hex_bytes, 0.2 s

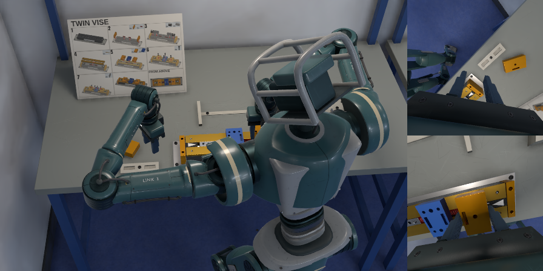R 190 1325 1161, 0 100 0, 100 0 7, 56. L -171 1231 1040, 1 100 1, -57 0 82, 39. Base. Camera 1409, 0 75 66, 100 1 0

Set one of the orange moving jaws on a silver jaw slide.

8007FF842800800800979800800800800800800A55800800800
